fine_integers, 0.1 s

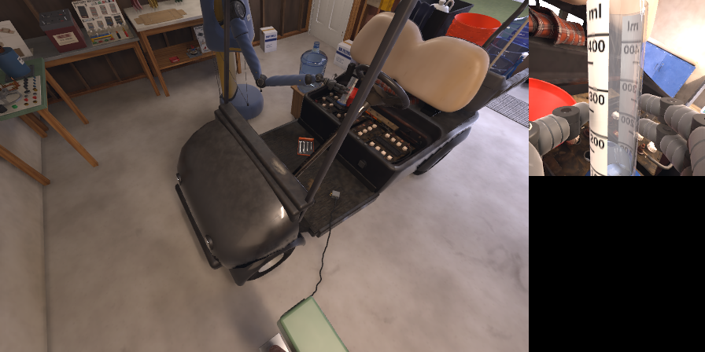R 1102 -552 723, 94 -32 -14, -24 -89 39, 50, tips 0 -39 176, 15 33 178, -15 34 178. Base. Camera 685 -2346 1822, -10 58 -81, 99 16 0
110151,-55178,72283,20731,839,16786,5012,0,-3935,17633,1517,3281,17798,-1517,3373,17816,0,0,0

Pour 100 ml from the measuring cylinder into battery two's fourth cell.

110149,-55157,72321,20727,845,16785,3534,0,-1226,16812,1517,1004,17111,-1517,911,17043,-4,2,-4
